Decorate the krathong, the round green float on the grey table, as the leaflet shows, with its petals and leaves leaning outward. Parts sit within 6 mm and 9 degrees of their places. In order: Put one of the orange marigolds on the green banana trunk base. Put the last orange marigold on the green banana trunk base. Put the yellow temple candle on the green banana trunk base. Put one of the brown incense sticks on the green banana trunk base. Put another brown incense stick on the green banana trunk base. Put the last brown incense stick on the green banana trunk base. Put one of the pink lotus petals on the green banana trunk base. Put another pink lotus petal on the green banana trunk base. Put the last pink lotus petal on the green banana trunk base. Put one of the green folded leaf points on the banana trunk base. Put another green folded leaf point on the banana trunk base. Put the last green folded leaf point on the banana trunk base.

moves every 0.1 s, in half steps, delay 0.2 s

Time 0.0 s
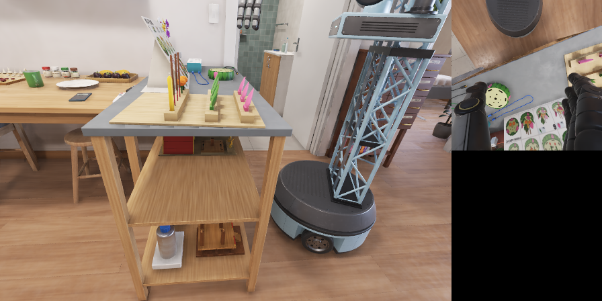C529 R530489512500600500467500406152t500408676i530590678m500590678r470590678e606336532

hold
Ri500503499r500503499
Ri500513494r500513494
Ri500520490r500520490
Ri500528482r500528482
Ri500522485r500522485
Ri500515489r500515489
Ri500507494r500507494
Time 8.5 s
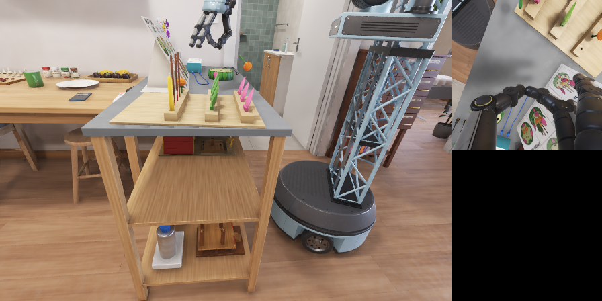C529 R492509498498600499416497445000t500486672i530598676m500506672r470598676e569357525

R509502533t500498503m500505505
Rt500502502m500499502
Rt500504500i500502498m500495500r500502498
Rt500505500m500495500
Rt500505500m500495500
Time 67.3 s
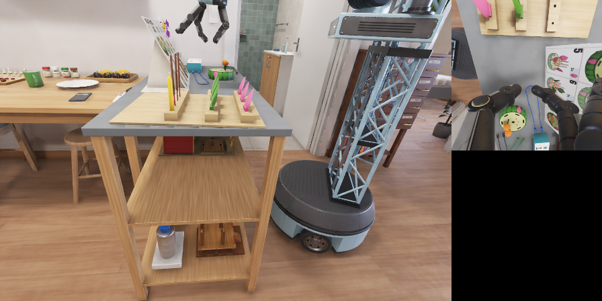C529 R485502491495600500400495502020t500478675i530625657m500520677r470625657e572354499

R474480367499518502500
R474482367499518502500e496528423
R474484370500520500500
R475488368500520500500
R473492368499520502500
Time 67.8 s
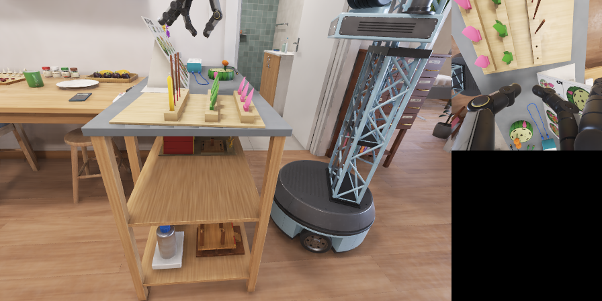C529 R478497458495600501402495519021t500477675i530625657m500521678r470625657e571359480

R474496367499520502500
R474504367499520502500
R474514367499520502500
R475526372499518502500
R478540379500514500500
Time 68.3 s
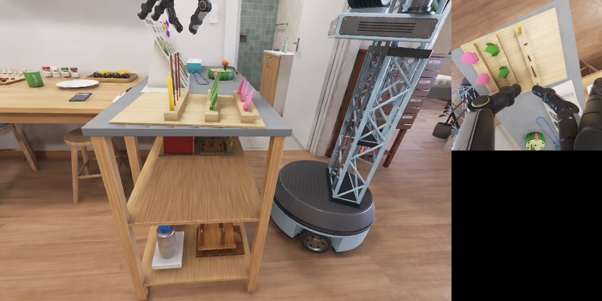C529 R470495424496600502407495537021t500477675i530625657m500521678r470625657e567372461

R482552401499510502500
R486560431497506501500
R493556464
R497546486
R499532494499500502500
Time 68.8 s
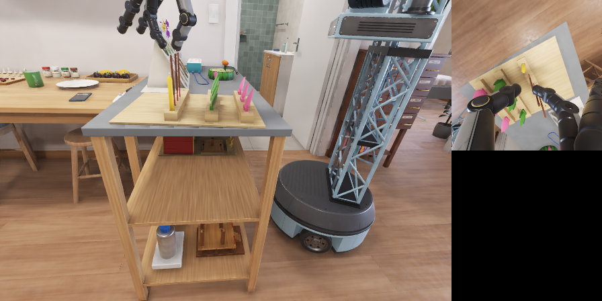C529 R464505396496600503412495548021t500477675i530625657m500521678r470625657e561393445

R500520500
R499510502
R501504503
hold
hold
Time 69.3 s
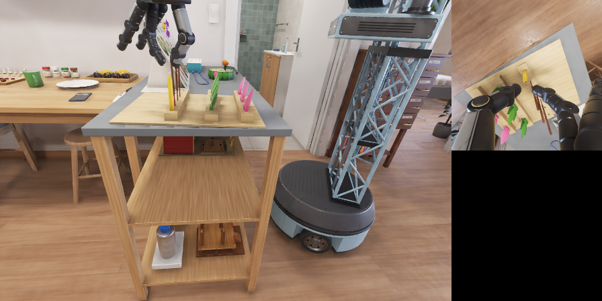C529 R464513394496600503413495548021t500477675i530625657m500521678r470625657e559398443

R500500500
hold
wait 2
R500508500
R498522499
R499536497
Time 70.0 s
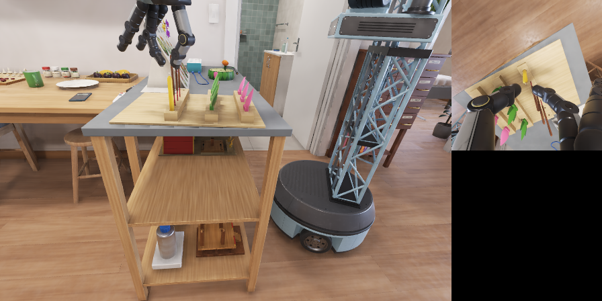C529 R464514394496600502413495548021t500477675i530625657m500521678r470625657e559398443

R499542497
R500542500
R499538502t500501500m500498500
R501528503t500504500m500495500
R502516501m500495500
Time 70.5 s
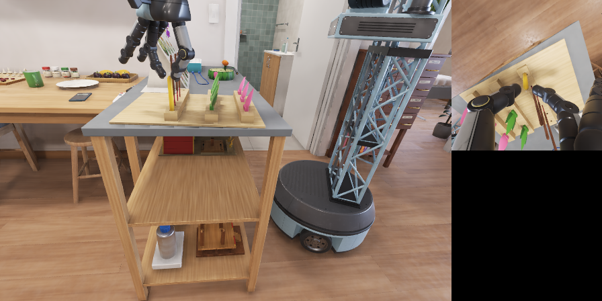C529 R463522393496600503413495548021t500477675i530625657m500521678r470625657e557403442

Rt500504501m500495500
R500500500t500504501m500495500
Rt500504500m500495500
R500500500t500501500m500498500
R502498501t500504498i500499501m500493497r500498501
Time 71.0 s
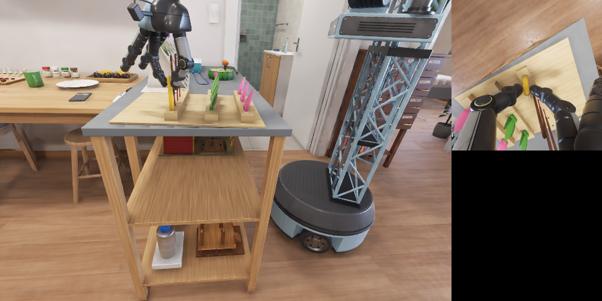C529 R463526393496600502413495548012t500481676i530625657m500516678r470625657e556405442

R502490501t500508496i500495504m500487494r500493506
R500476500t500512495i500491507m500482492r500493506
R500460500i500492507r500492506
R502446501i500492506r500492506
R504426505i500492506r500492506
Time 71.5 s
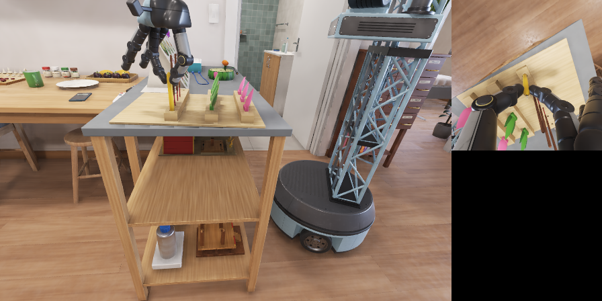C529 R463523393496600502413495548007t500483675i530618662m500513678r470619662e557404442

R511404509i500492505r500492505
R525390527i500492505r500492505
R543390543i500492505r500492505
R555400561i500492505r500492505
R562414573r500492505
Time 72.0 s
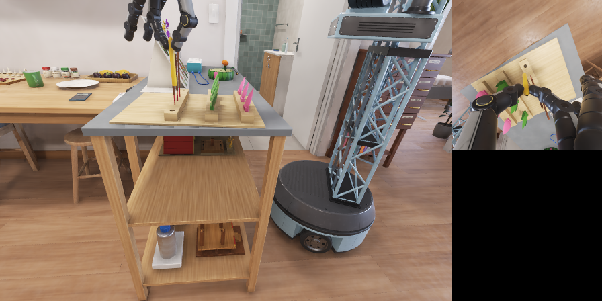C529 R467502397495600502413495548007t500483675i530607670m500513678r470607670e562390446

R565428587e565402551
R565436597e565408553
R565446604501508498500
R565454608501518498500
R560464615502528497500
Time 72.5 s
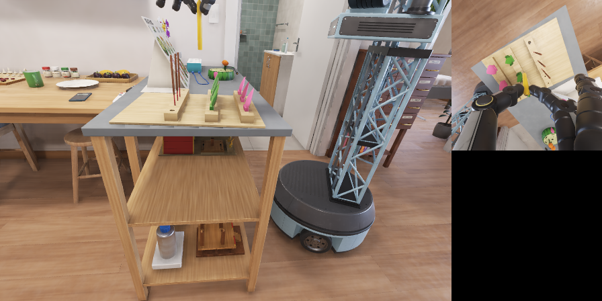C529 R484482417495600502413495549007t500483675i530600675m500513678r470598676e579364458

R558470618502532497500
R552476624502536497500
R548482626501536498500
R542488627501536498500
R537492628501536498500
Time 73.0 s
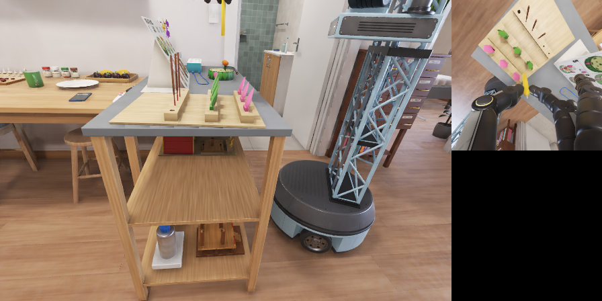C529 R499474446496600503428495570007t500483675i530600675m500513678r470598676e594346473

R532496632504536498500
R526500633504536498500
R520506632501536498500
R515510633501536498500
R509514634501536498500
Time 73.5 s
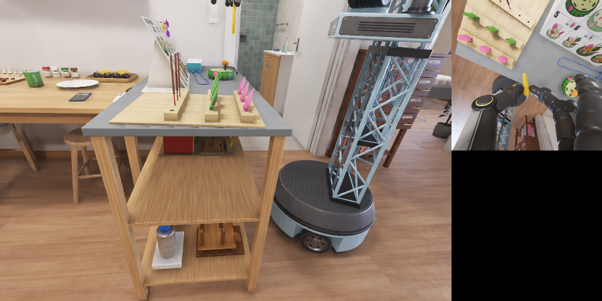C529 R508472475497600504451495587007t500483675i530600675m500513678r470598676e603338486

R506516631503536499500e489500519
R500522633503534499500e479506517
R494526631502528501500e466510518
R488532629500518500500e454516522
R483534629500510500500
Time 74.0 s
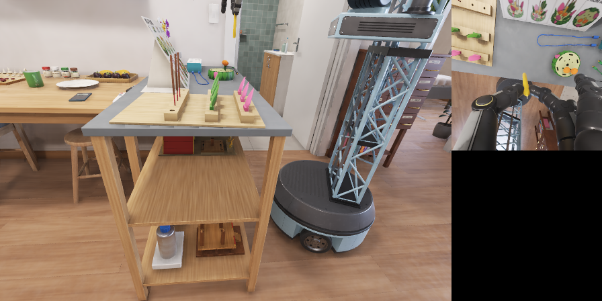C529 R511477512500600504483496598007t500483675i530600675m500513678r470598676e602337494

R479540625
R474546622
R472556616
R467562610
R466572600
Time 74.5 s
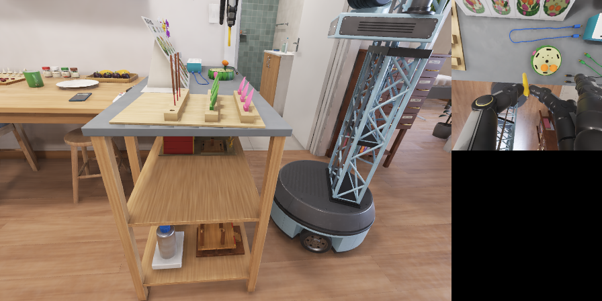C529 R506487544500600504489496599007t500483675i530600675m500513678r470598676e587343502

R466578586502500501500
R473578561
R483570537
R493554514
R498540503
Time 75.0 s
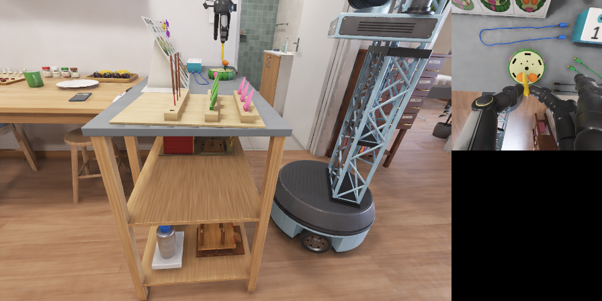C529 R499506566501600504489496599007t500483675i530600675m500513678r470598676e567356514

R498524499
R500514500
R501506498
R501504498
hold
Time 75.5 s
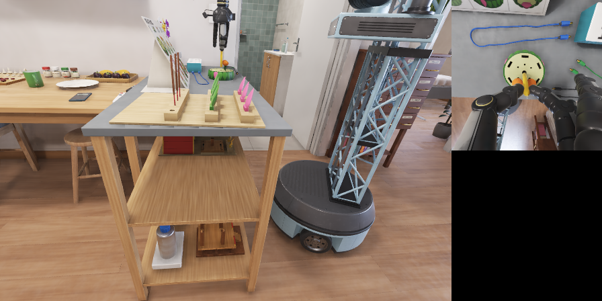C529 R498514567500600504489496599007t500483675i530600675m500513678r470598676e562361516

hold
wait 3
R500502500
hold
hold
hold
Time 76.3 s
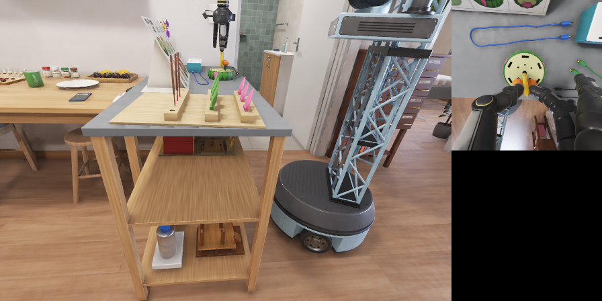C529 R498514567500600505489496599007t500483675i530600675m500513678r470598676e561361516

R503504499503500502500
R504510498504500505500
R505514496504500505500r500501499
R501514498
R500514500
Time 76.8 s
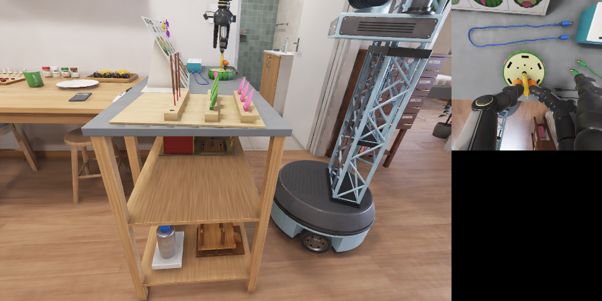C529 R498516567498600506490494599007t500483675i530600675m500513678r470598676e561361516

R500516500r500498500
R500516500
R500518500r500497501
R500518500
R502520501
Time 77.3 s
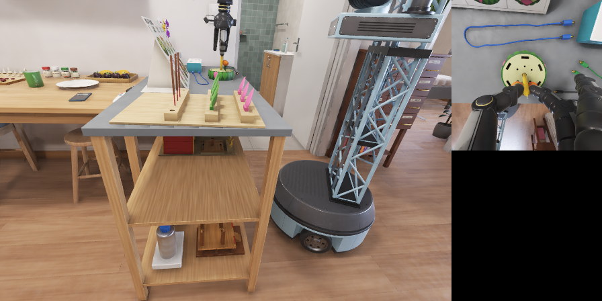C529 R498520567497600507490493599007t500483675i530600675m500513678r470596675e560363516

R502514501
R500508500
R500502500
hold
hold
Rt500505498m500491496
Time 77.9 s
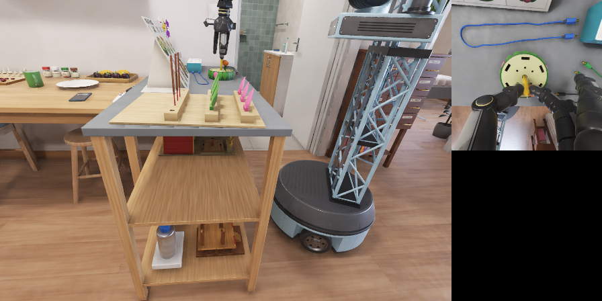C529 R498523567497600507490493599007t500483675i530600675m500513678r470595676e558365517

Rt500499500m500499500
Rm500501500
Rt500499500
Rt500499500m500501500
R500502500t500499500
Rt500496500m500504500
Rt500496500
Rt500497500i500503498r500504498
Rt500499500i500513492m500502500r500515492
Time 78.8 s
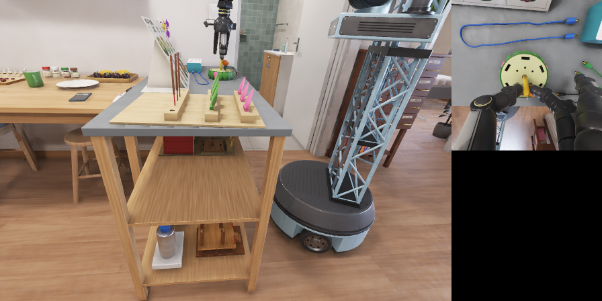C529 R498524567497600507490493599012t500481676i530600675m500516678r470595676e558365517

R500492500i500515491r500520489
R500482500i500515490m500501500r500520488
R501462498i500511491r500515489
R499444494i500508493r500510492
R492434473500498500500i500508493m500499500r500506495
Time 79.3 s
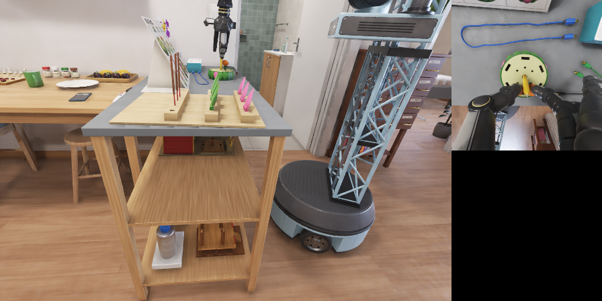C529 R498522567497600507490493599019t500478676i530614666m500519678r470614666e558364517

R485436437501496498500t500503499i500504497m500494498r500504496
R479446406501492498500t500501500i500503497m500498500r500503497
R473456386501486498500t500502500i500500499m500497499
R470464376501482498500t500506498i500497502m500492497r500501499
R469470373501480498500t500499500i500503497m500500501r500504496
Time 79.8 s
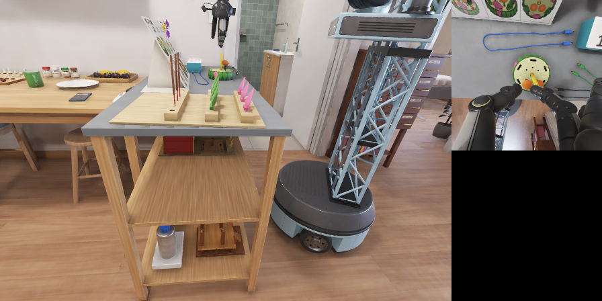C529 R496507556497600507487492599014t500479675i530624657m500516677r470621660e567357508

R469476371498478499500t500500501i500505496m500503501r500505496
R469478371498478499500i500509492r500505496
R470482369500478500500i500505496r500505496
R468484368500478500500i500502498
R470486369500478500500
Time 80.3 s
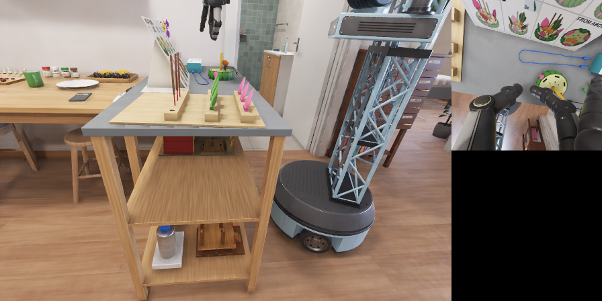C529 R487500524497600507470492595014t500480676i530623659m500517678r470623658e572354493

R470488372500480500500e502516443
R472490370500478500500i500502498
R470494369500478500500i500503497
R469496371500478500500
R470498372500478500500
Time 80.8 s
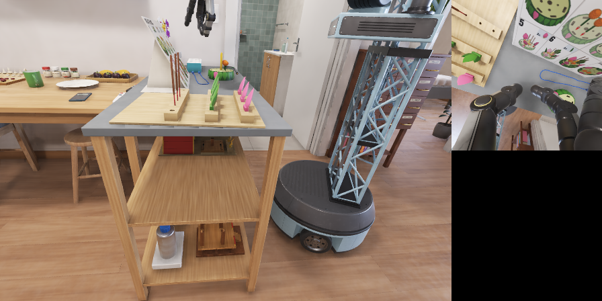C529 R479496490495600507452491587015t500480676i530622659m500518678r470625657e573357479

R471500367500478500500
R470504369500480500500
R469508373500480500500
R470514376500482500500
R474520391499486502500
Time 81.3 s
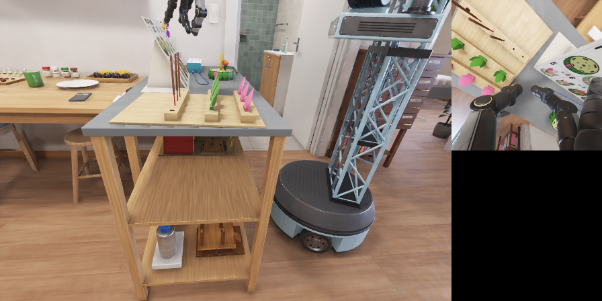C529 R470496457495600507436491576015t500480676i530622659m500518678r470625656e570366466

R480526412499490502500
R487528441
R492530466
R497526483
R499518494
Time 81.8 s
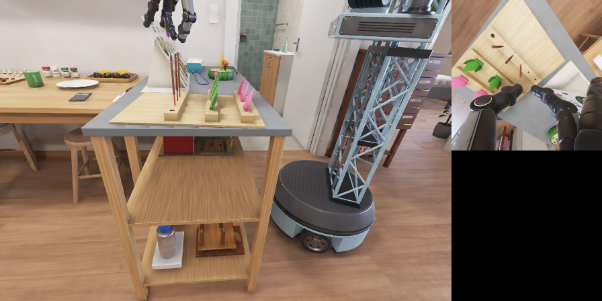C529 R464501432494600508428490569015t500480676i530622659m500518678r470625656e565378456

R500508500
hold
R502500501
hold
R500500500
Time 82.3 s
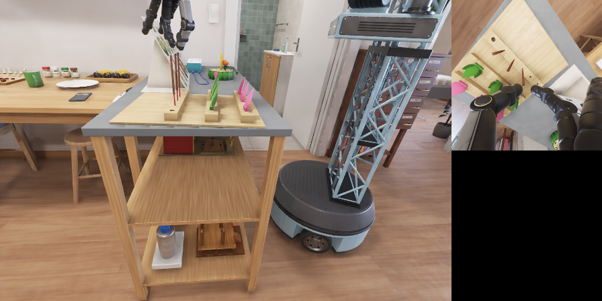C529 R463505429494600507428491569015t500480676i530622659m500518678r470625656e564380454

hold
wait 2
R504508501
R504518501498498499500
R504530501
R502536501
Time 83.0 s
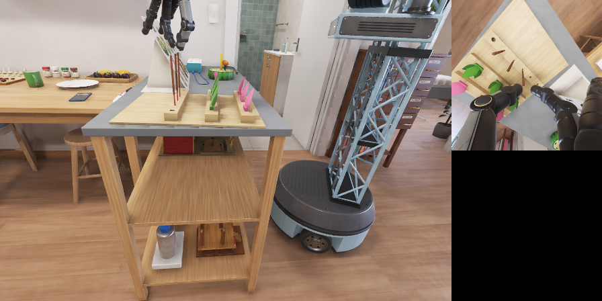C529 R463506429494600507428491569015t500480676i530622659m500518678r470625656e564380454

R502538501
R502534501t500503499i500502498m500499500
R501522503t500506499m500495500
R502512501t500506500
Rt500505500i500503497m500495500
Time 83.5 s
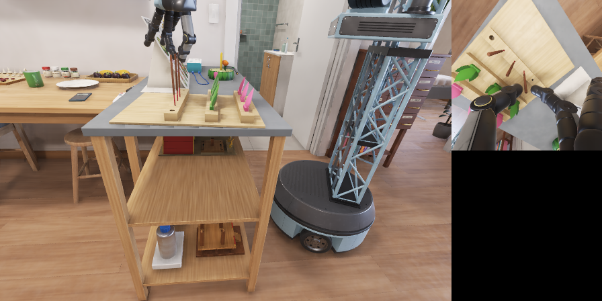C529 R464514429494600506428491568015t500480676i530622659m500518678r470625656e561384453

Rt500504500m500495500
Rt500505500m500495500
Rt500502499m500497499r500499501
R499498502t500506497i500501499m500491495r500495504
R499490502t500510495i500497503m500484492r500493506
R500478500t500511495i500493505m500483492r500493506
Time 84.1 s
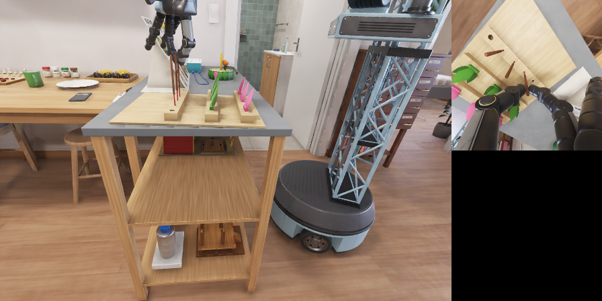C529 R464516429494600506428491568003t500487676i530621660m500513679r470625657e561385453

R500462500i500492506r500492506
R501450503i500492506r500492506
R502432511i500492505r500492506
R507422526500502500500i500493504r500492505e528456516
R510422560i500496502r500492505
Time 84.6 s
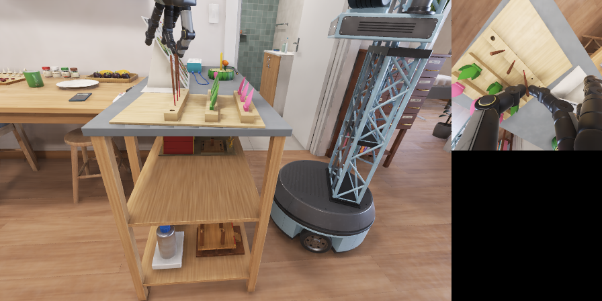C529 R464509429494600506428491568000t500488675i530612667m500511677r470614665e563381454

R515436592500502500500i500494503r500492505
R519452619501504498500i500493504r500492505
R522466625501506498500
R523480624501506498500i500495503r500496502
R522488625500506500500
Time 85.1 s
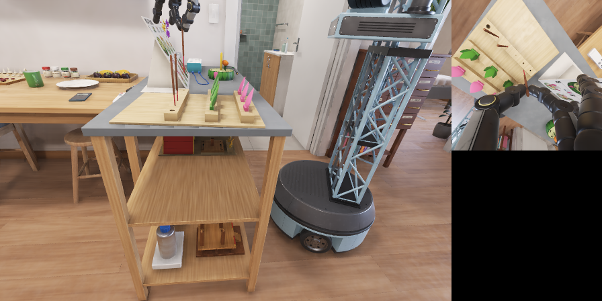C529 R467492447493600506429491570000t500488675i530602673m500511677r470603673e570367464

R521492630500506500500
R524494629501506498500r500498500
R522498628501506498500
R521502627503506499500i500500499r500497501
R522504628502506501500
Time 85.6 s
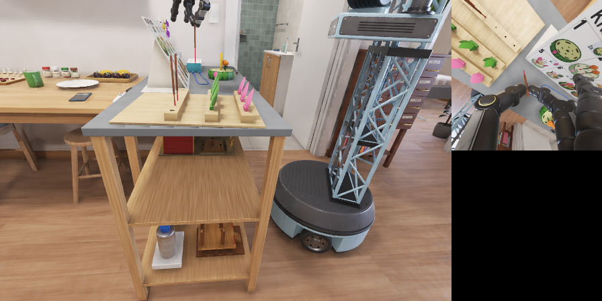C529 R474489479494600506433491574000t500488675i530597676m500511677r470598675e574357479

R523506627500506500500
R522508628500506500500i500498501r500498501e498490547
R522510628501506498500
R523512627501506498500
R522514628503506499500
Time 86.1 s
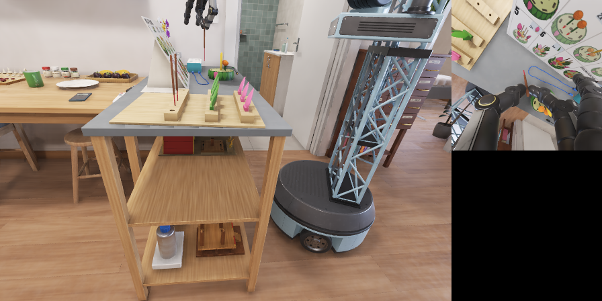C529 R479490508494600506436491577000t500488675i530597675m500511677r470596676e575352492

R522516628502506501500
R522518625
R522520621500504500500
R521522615
R517522593500504500500
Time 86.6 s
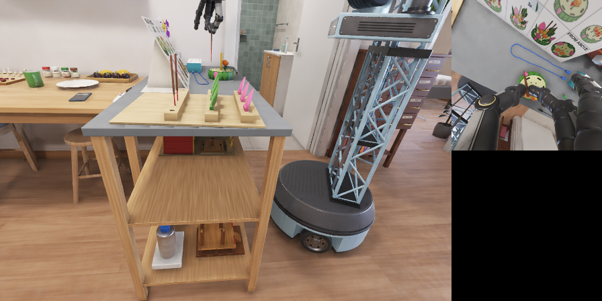C529 R486494544494600507440491580000t500488675i530595676m500511677r470594676e573352506

R514522569
R508524542
R503526521
R500518507
R502510501
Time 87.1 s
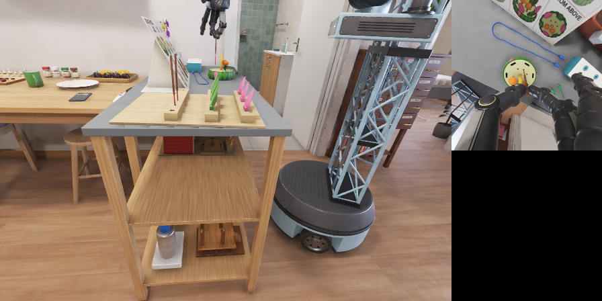C529 R491500565495600507442491581000t500488675i530595676m500511677r470594676e569355518

R503504499
R501504498
hold
R500502500
hold
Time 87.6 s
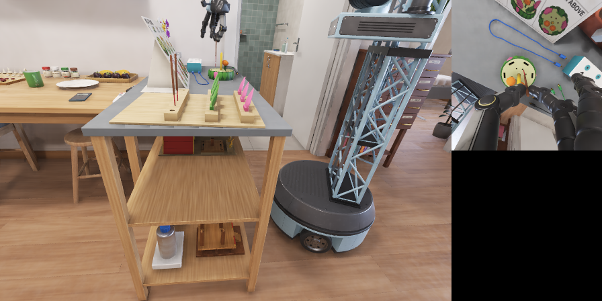C529 R491503566495600507442491581000t500488675i530595676m500511677r470594676e568356518

hold
hold
R500500500
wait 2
R503506499
R506510499
R504512498501500498500
hold
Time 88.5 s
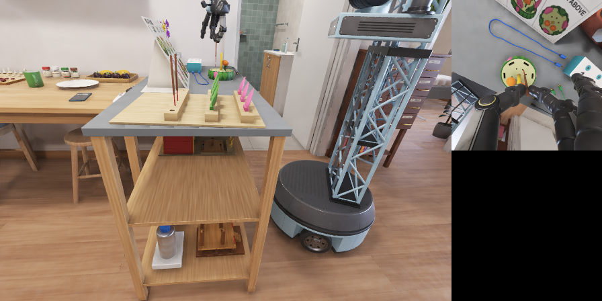C529 R491504566495600507442491581000t500488675i530595676m500511677r470594676e567356519

R500504500
hold
hold
hold
hold
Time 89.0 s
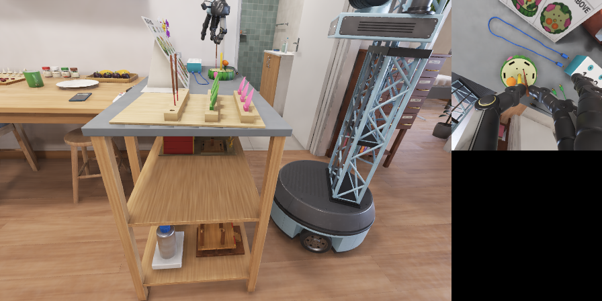C529 R491506566495600508442491581000t500488675i530595676m500511677r470594676e566357518

R501502498
R501504498
R501508498
R500510500
R500516500
R500520500
R501522498
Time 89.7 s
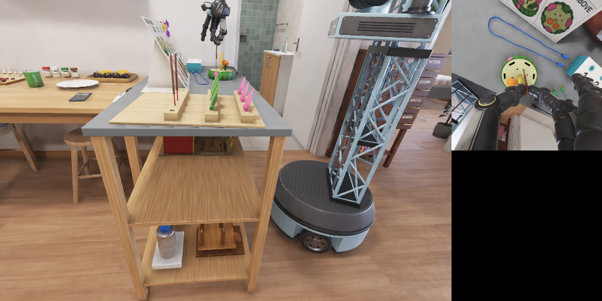C529 R491507565495600508442491581000t500488675i530595676m500511677r470594676e566358518

R502520501
R502514501
R502508501
R500502500
hold
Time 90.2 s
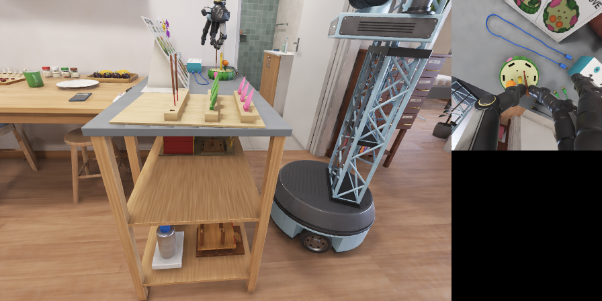C529 R492512565496600508442491581000t500488675i530595676m500511677r470594676e563360519

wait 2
Rt500505498m500492497
Rt500499500m500499500
Rm500501500
Rt500499500
Rt500499500m500501500
hold
Rt500496500m500503500
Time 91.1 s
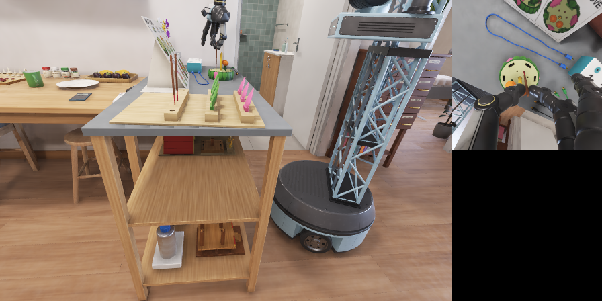C529 R491512565495600508442491581004t500486676i530595676m500513678r470594676e563360519

Rm500503499
Ri500504498r500504498
Rt500498500i500516491m500502500r500516491
R500494500i500520488r500517491
R500484500t500499500i500519488r500516490
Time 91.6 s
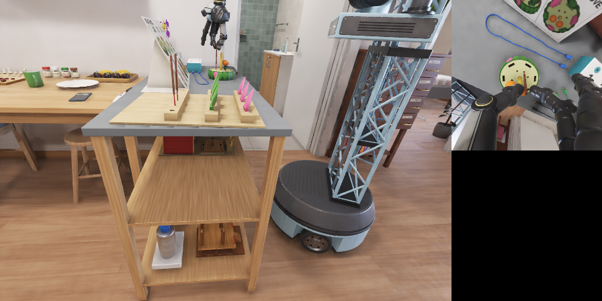C529 R491512565495600508442491581011t500482676i530596676m500516677r470596676e563360519

R499468497i500514490r500515490
R499454490t500499500i500511492r500513490
R495452468t500499500i500507494m500501500r500510492
R490460436498496499500
R483470407498492499500i500502498r500504496
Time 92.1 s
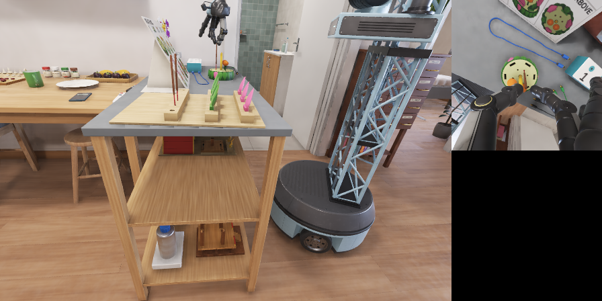C529 R491505564495600508442491581013t500481676i530622659m500517678r470622660e566357518

R480476386500488500500
R479480377500486500500r500505496
R478484372500484500500e512496438
R477488373500482500500
R479490373500482500500r500501499
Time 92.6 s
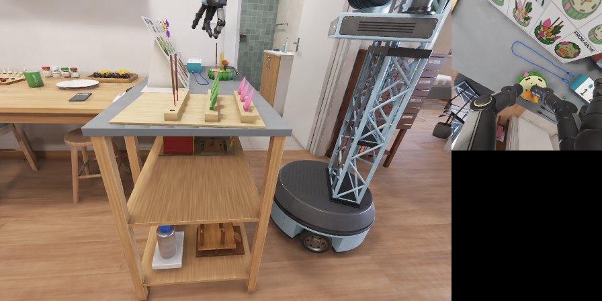C529 R486498538494600507435491576014t500480676i530625657m500518678r470623658e571353507

R482492372498482499500
R479494373498482499500
R477496373500482500500
R478496372499484502500
R479496373499484502500
